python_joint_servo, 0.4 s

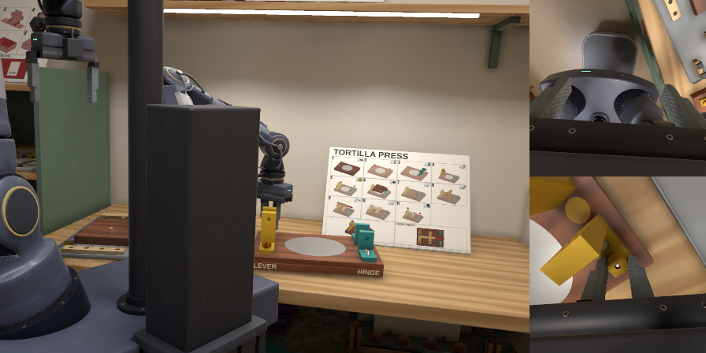R joints 14 52 -93 107 63 65 144, 171 -572 66, 1 1 -100, 100 6 1, 24. L joints -60 23 -6 75 -9 99 55, 305 -54 403, 0 0 -100, 0 -100 0, 110. Torso joints 578. Base. Camera -648 466 436, 62 -76 -17, -77 -64 4
right.servo_j([0.243, 0.901, -1.622, 1.864, 1.099, 1.137, 2.520])
right.gripper.move(0.024)
left.servo_j([-1.053, 0.402, -0.097, 1.309, -0.162, 1.721, 0.957])
left.gripper.move(0.110)
torso.move(0.578)
base.move(0.000, 0.000, 0.000)

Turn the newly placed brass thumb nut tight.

right.servo_j([0.247, 0.936, -1.646, 1.866, 1.134, 1.167, 2.783])
right.gripper.move(0.000)
